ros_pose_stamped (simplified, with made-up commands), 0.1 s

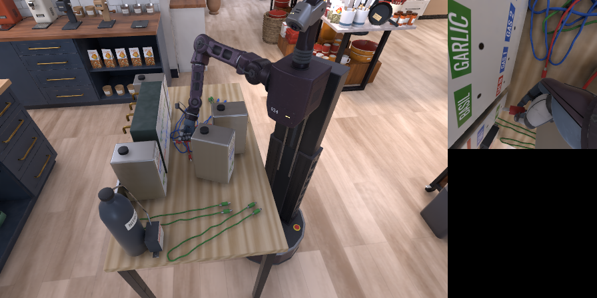R 372 -373 1023, 91 36 -19, -15 -15 -98, 3, tips 9 28 104, 14 49 105, 6 38 53, -9 36 47, -18 35 43. Base. Camera 840 368 1830, -51 -48 -71, -69 73 0
pose: {position: {x: 0.3720, y: -0.3730, z: 1.0234}, orientation: {x: -0.655, y: 0.408, z: -0.379, w: 0.511}}
gripper: {position: 0.0029}
thumb: {thumb_x: 0.0089, thumb_y: 0.0278, thumb_z: 0.1043}
index: {index_x: 0.0136, index_y: 0.0491, index_z: 0.1053}
middle: {middle_x: 0.0057, middle_y: 0.0376, middle_z: 0.0526}
ring: {ring_x: -0.0087, ring_y: 0.0363, ring_z: 0.0466}
little: {little_x: -0.0184, little_y: 0.0352, little_z: 0.0426}
base: {forward: 0.0000, left: 0.0000, turn_left: 0.000}

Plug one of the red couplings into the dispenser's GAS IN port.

pose: {position: {x: 0.3869, y: -0.3731, z: 0.9779}, orientation: {x: -0.646, y: 0.414, z: -0.378, w: 0.519}}
gripper: {position: 0.0000}
thumb: {thumb_x: 0.0189, thumb_y: 0.0588, thumb_z: 0.0893}
index: {index_x: 0.0192, index_y: 0.0202, index_z: 0.0884}
middle: {middle_x: 0.0056, middle_y: 0.0377, middle_z: 0.0526}
ring: {ring_x: -0.0090, ring_y: 0.0356, ring_z: 0.0472}
little: {little_x: -0.0180, little_y: 0.0352, little_z: 0.0427}
base: {forward: -0.0001, left: 0.0000, turn_left: 0.000}
